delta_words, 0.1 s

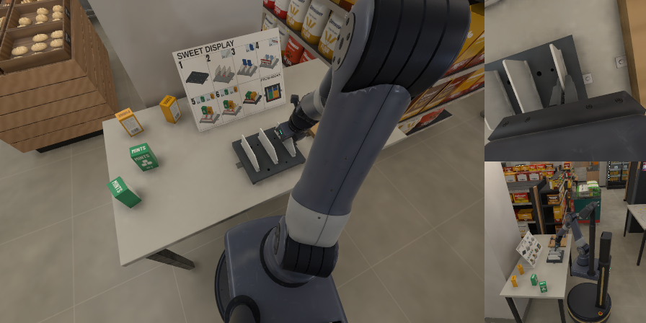R 163 605 478, -13 95 29, 91 0 42, 3. Base. Head -9 58. Camera 1506, 0 85 52, 100 0 0

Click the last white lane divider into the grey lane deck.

R down 16 near 2 tipaway 0 close 3 B500500500 E499500
